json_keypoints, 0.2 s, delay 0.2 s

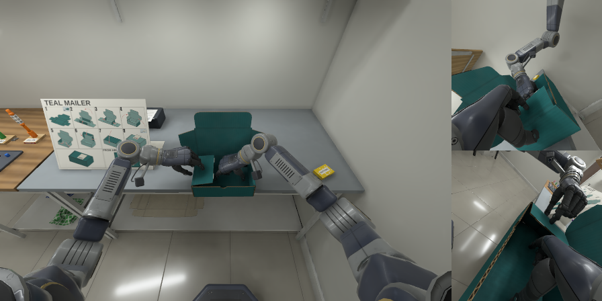R 527 -9 812, 8 1 -100, 2 100 1, 74, tips 15 -15 121, 15 105 124, 6 43 74, -10 40 66, -22 39 59. L 516 114 884, 17 -50 -85, -5 86 -51, 30, tips 15 -12 124, 15 -70 125, 6 -43 74, -10 -40 66, -21 -39 60. Base. Camera 110 1 1396, 71 0 -71, 1 -100 0
{"right": {"points": [517.4, -9.7, 932.0, 526.0, -55.9, 812.0, 528.2, 38.3, 812.8], "thumb": [14.8, -15.0, 121.4], "index": [15.1, 104.9, 123.7], "middle": [6.5, 43.5, 74.0], "ring": [-9.9, 40.3, 65.9], "little": [-21.5, 38.7, 59.2]}, "left": {"points": [495.9, 173.9, 985.5, 515.0, 135.1, 870.8, 517.3, 92.5, 896.4], "thumb": [15.0, -11.8, 124.5], "index": [14.9, -69.6, 125.2], "middle": [6.3, -43.3, 74.0], "ring": [-9.7, -40.1, 65.9], "little": [-21.3, -38.7, 59.5]}, "base": [0.0, 0.0, 0.000]}

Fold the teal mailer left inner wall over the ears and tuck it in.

{"right": {"points": [517.8, -9.9, 916.6, 525.6, -50.1, 797.1, 527.1, 28.6, 796.6], "thumb": [15.1, -7.7, 122.9], "index": [16.1, 91.3, 127.6], "middle": [6.5, 43.5, 74.1], "ring": [-9.9, 40.4, 66.0], "little": [-21.2, 39.5, 59.6]}, "left": {"points": [501.5, 142.2, 977.0, 518.7, 128.1, 857.1, 520.9, 87.0, 870.0], "thumb": [15.1, -15.7, 124.5], "index": [14.9, -66.3, 125.2], "middle": [6.2, -43.5, 73.7], "ring": [-9.7, -40.1, 65.7], "little": [-20.6, -38.8, 58.9]}, "base": [0.1, 0.2, 0.000]}
